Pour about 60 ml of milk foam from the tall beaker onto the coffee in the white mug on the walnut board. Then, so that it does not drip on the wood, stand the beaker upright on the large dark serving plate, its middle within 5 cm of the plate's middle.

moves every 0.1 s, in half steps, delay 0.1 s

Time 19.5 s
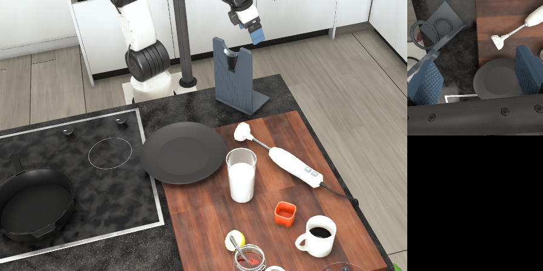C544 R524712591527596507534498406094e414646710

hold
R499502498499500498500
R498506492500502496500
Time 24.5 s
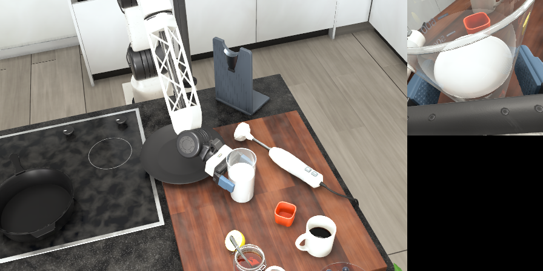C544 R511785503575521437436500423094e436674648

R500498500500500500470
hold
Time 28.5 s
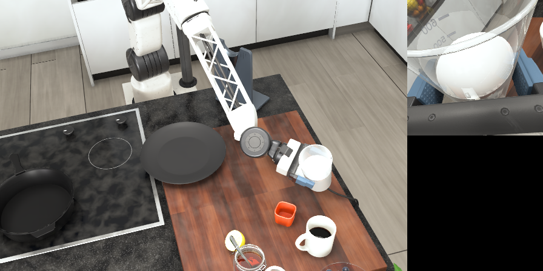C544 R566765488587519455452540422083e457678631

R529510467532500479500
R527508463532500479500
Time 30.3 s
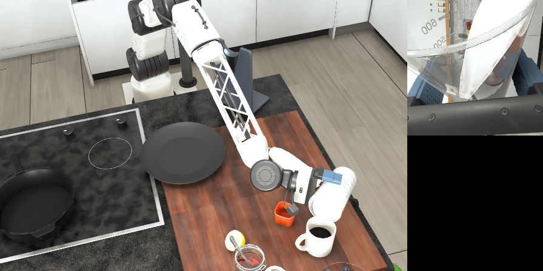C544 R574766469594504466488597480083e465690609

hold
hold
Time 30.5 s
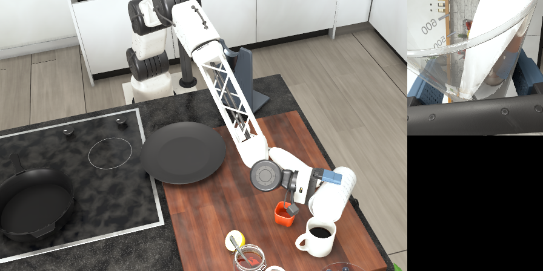C544 R574766469594504466488597480083e465690609

hold
hold
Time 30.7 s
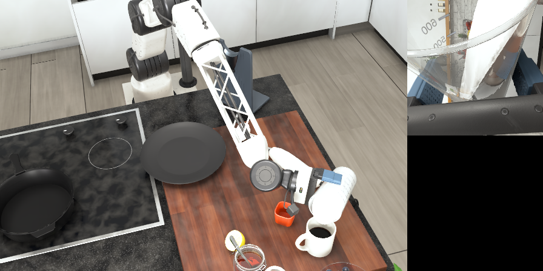C544 R574766469594504466488597480083e465690609

hold
hold
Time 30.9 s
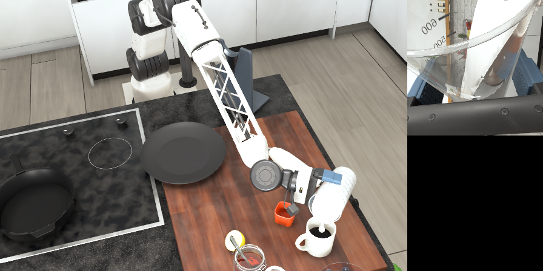C544 R574766469594504466488597480083e465690609

hold
hold
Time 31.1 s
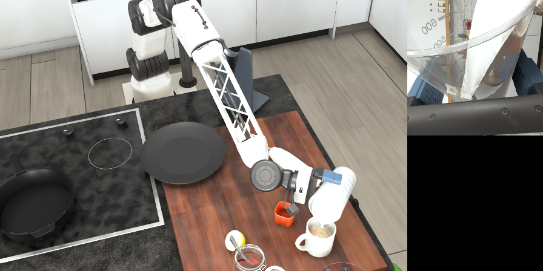C544 R574766469594504466488597480083e465690609

hold
hold
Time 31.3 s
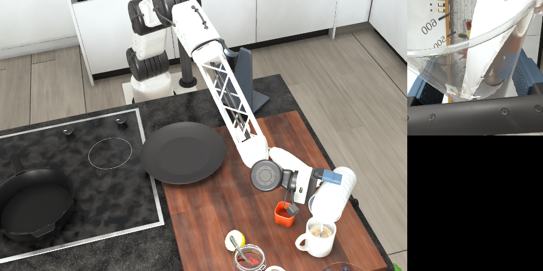C544 R574766469594504466488597480083e465690609

hold
hold
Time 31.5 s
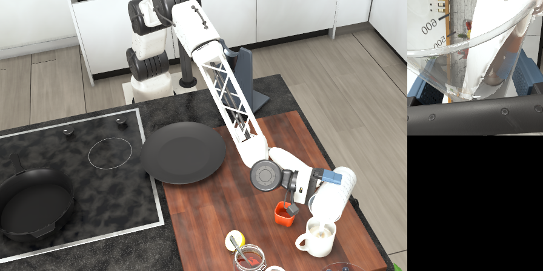C544 R574766469594504466488597480083e465690609

hold
hold
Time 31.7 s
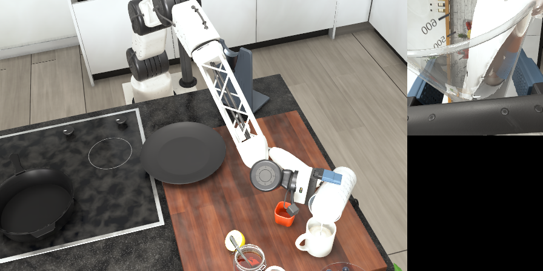C544 R574766469594504466488597480083e465690609

hold
hold
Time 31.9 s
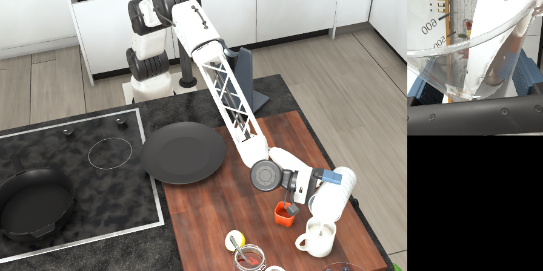C544 R574766469594504466488597480083e465690609

hold
hold
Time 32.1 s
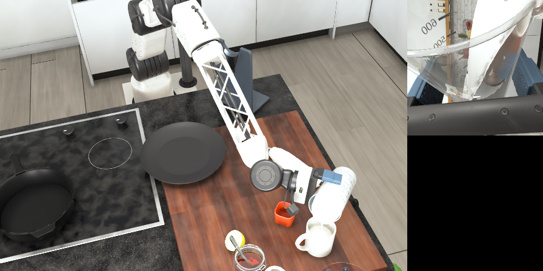C544 R574766469594504466488597480083e465690609

hold
hold
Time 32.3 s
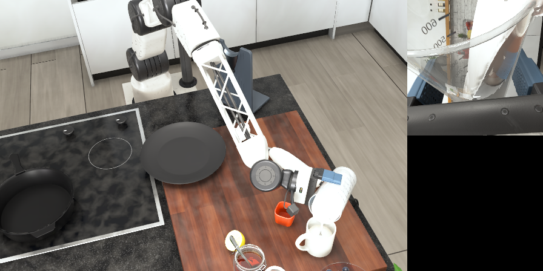C544 R574766469594504466488597480083e465690609

R500500500495500503500
R500500500491500508500
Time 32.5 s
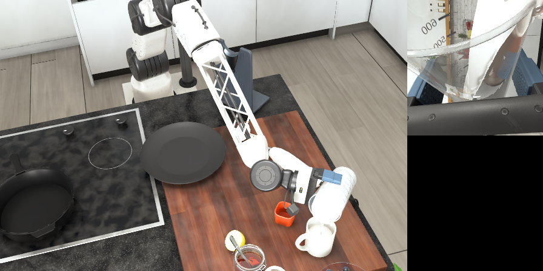C544 R574766469594505466488597479083e465690609

R500500500489500509500
R498500501488500507500
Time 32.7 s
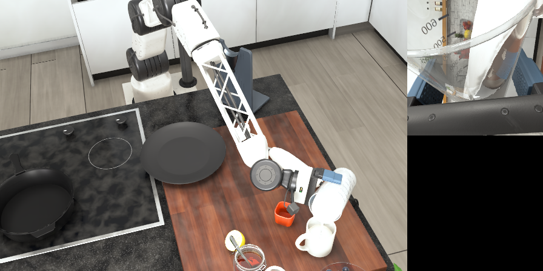C544 R574766469594506465485596475083e465690610

R498500501490500506500
R499498498490500506500
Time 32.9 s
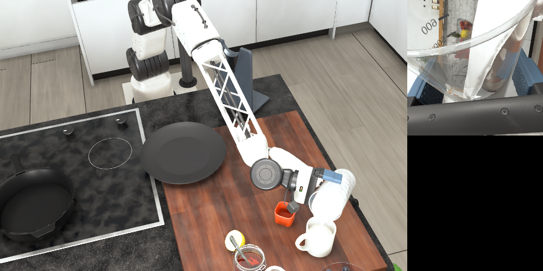C544 R574766469593507465482594471083e465690610

R498498497491500505500
R498498497491500505500
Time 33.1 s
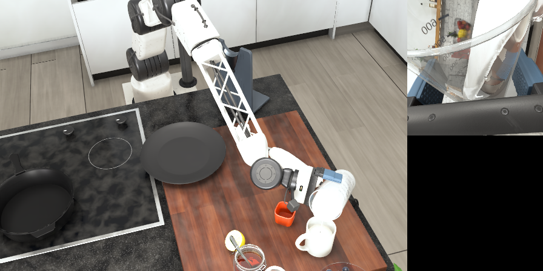C544 R574766469593508465480593468083e465689610

R498498497493500504500
R499498498493500504500
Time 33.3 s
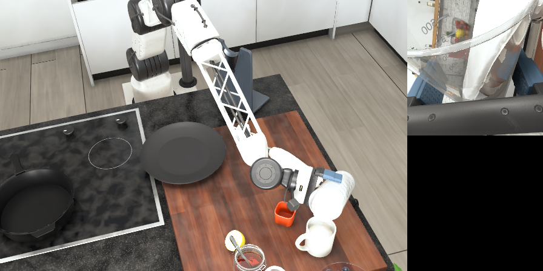C544 R573766468593509465478591465083e465689610

R499498498495500503500
R499498498495500503500
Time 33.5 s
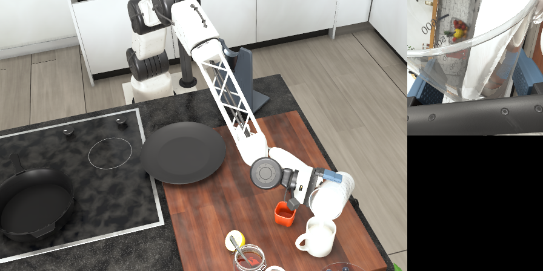C544 R573766468593509464477590463083e465689610

R499500498495500503500
R500500500493500504500
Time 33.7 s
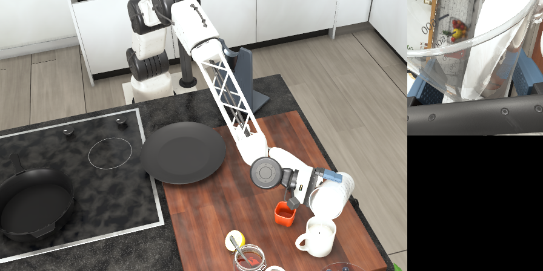C544 R573766468593509464476589461083e465689610

R500500500495500503500
R500500500497500502500
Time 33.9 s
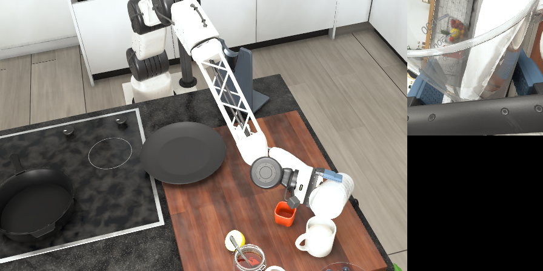C544 R573766468593510464475588459083e465689610

R500500500497500502500
R500500500497500502500
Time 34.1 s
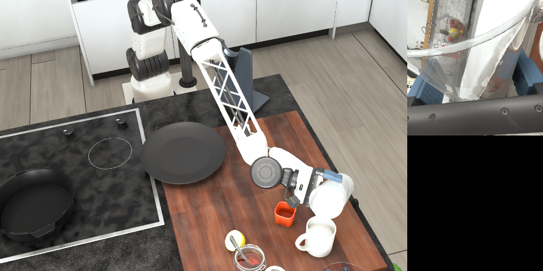C544 R573766468593510464474587458083e465689610

hold
R500500500498500501500
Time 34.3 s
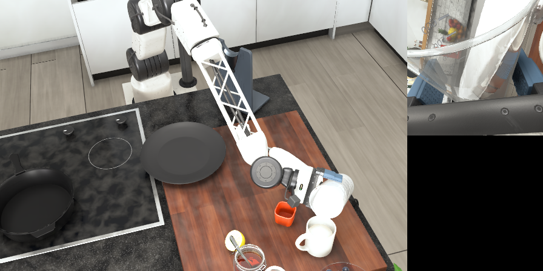C544 R573766468593511464473586457083e465689611

hold
hold
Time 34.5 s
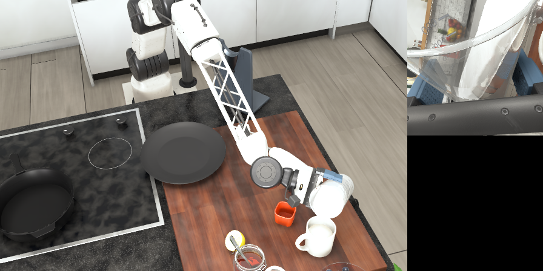C544 R573766468593511464473586457083e465689611

hold
hold
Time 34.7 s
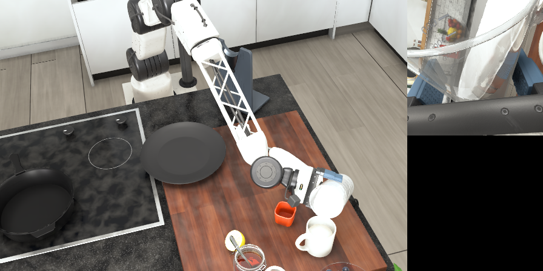C544 R573766468593511464473586457083e465689611

hold
hold
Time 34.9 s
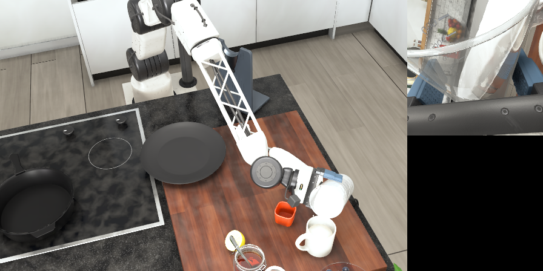C544 R573766468593511464473586457083e465689611

R500498500495500503500
R500498500486500508500
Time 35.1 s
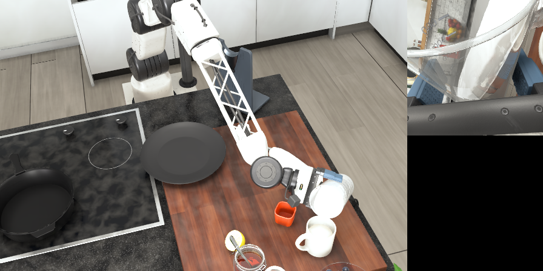C544 R573766468593511464473586456083e465689611

R500496500477500513500
R500496500475500517500
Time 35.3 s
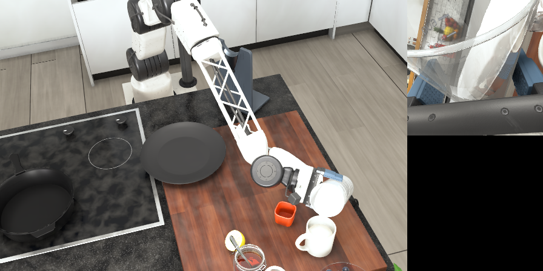C544 R573766468592512463470582451083e465689611

R499492498472500519500
R499488498471500517500
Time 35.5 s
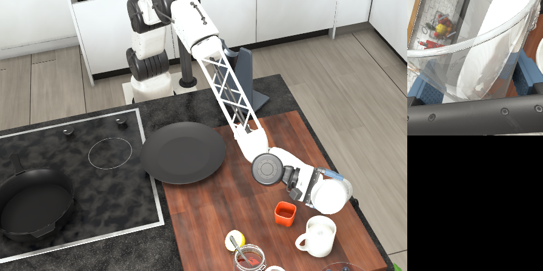C544 R573765468591514462465574443083e464689612

R496484498471500517500
R495482496471500517500
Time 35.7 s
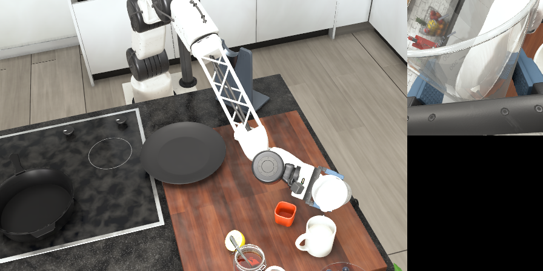C544 R573764467590516460460565435083e464688613

R495478491472500519500
R495478491472500519500
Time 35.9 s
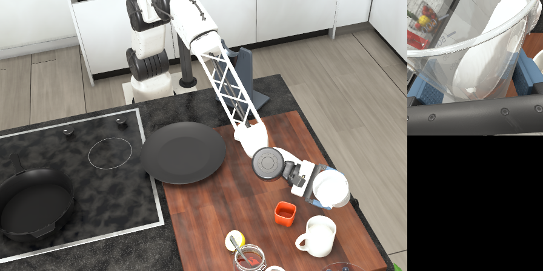C544 R572762467589517458456555429083e464687614

R494474490471500517500
R494476490471500517500
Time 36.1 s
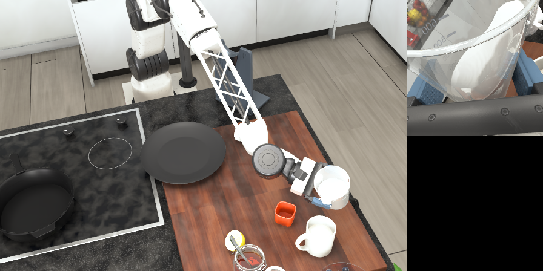C544 R572760466588519456453543423083e463687615

R493480488472500519500
R490486487472500519500
